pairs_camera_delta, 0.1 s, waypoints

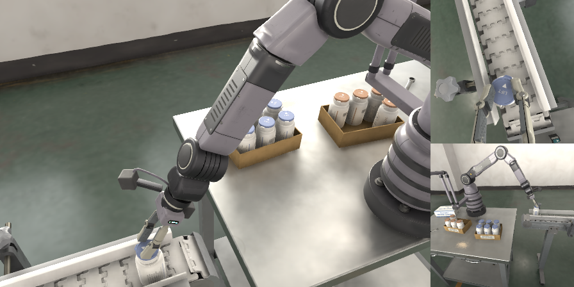R -119 171 652, -50 74 46, -31 -64 70, 25. Camera 683, 0 -74 -67

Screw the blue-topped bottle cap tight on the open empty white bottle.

position x=+2 y=+9 z=+6 rotation rx=-0.1 ry=+8.7 rz=+6.8 grip=-1
